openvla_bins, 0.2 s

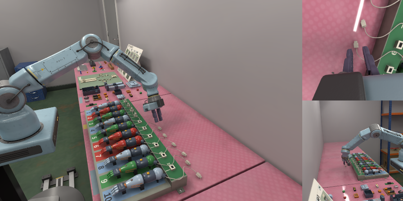R 44 92 884, 27 96 -5, -64 14 -75, 23. Base. Camera 492, -3 -90 -44

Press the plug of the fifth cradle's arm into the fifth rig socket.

131 130 126 126 138 124 81 128 128 128
